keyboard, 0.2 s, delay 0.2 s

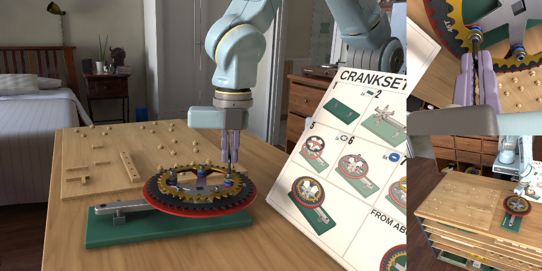R 52 214 586, -1 100 -2, -100 -1 4, 4. Base. Camera 1156, 0 29 96, 100 -1 0

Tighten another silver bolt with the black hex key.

> f1 s2 e21 x4
